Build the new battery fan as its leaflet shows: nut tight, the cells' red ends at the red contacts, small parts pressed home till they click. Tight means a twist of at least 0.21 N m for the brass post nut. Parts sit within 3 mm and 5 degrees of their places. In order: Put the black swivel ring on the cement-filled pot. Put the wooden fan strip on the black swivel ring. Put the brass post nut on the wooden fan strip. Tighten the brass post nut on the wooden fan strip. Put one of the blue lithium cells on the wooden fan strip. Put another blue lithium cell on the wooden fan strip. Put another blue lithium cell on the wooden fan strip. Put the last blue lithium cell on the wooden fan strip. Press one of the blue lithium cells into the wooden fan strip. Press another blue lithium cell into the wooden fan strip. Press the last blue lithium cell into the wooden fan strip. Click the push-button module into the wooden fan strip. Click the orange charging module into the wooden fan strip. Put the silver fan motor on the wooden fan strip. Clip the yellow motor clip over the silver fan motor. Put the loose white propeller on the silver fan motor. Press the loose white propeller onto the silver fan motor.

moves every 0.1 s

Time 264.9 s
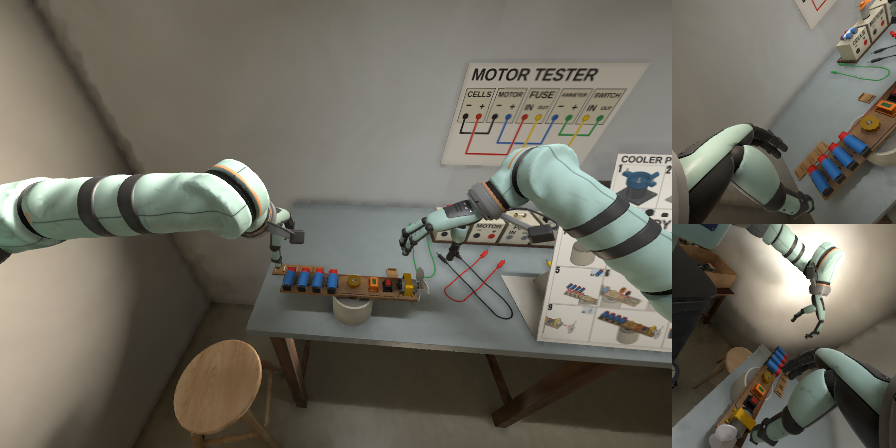C540 R544584329487599501401487510072t513497604i518581605m503581605e614569276 L475584333500600500488500401060t513497604i518425605m503424605e398542298

done
